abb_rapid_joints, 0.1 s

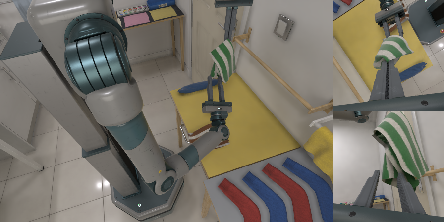R joints 2 15 -25 87 141 -57 -102, 499 7 1036, 29 86 43, 95 -20 -26, 40. L joints 104 25 -100 105 106 -77 -36, 551 36 1222, -6 -12 -99, -92 40 0, 2. Torso joints 906. Base. Camera 132 -585 1641, 12 63 -77, 95 -30 -9
T_ROB_R: MoveAbsJ [1.9,14.8,-24.8,86.6,141.1,-57.1,-102.2], vmax, fine, tool0;
T_ROB_R: g_MoveTo 39.7;
T_ROB_L: MoveAbsJ [104.2,24.8,-100.0,105.0,106.0,-76.7,-36.0], vmax, fine, tool0;
T_ROB_L: g_MoveTo 2.1;
Set_torso [906.0];
Set_base [0.0,0.0,0.0];

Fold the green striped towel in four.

T_ROB_R: MoveAbsJ [2.6,13.8,-25.4,87.2,140.1,-55.5,-101.5], vmax, fine, tool0;
T_ROB_L: g_MoveTo 4.1;
